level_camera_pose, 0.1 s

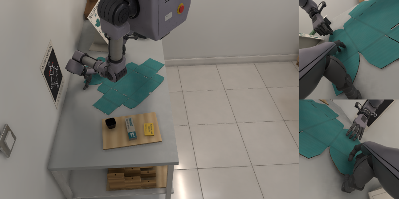R -230 1100 1464, -10 99 -11, -66 -15 -74, 24, tips 15 19 109, 23 71 109, 5 44 74, -11 40 66, -27 38 59. L -369 1115 1228, 0 100 2, -60 2 -80, 96, tips 15 38 106, 29 -132 105, 5 -132 105, -19 -133 102, -45 -124 83. Base. Camera 1110, -1 72 69, 100 2 0
R442775616490599489434485426024t500500500i500500500m500500500r500500500l500500500 L408779557500600502440502420096t500500500i500500500m500500500r500500500l500500500 B500500500

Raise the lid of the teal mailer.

R441774614489599488435484426009t503512498 L408781556499600498440498420096t498499501m500508507l500499499
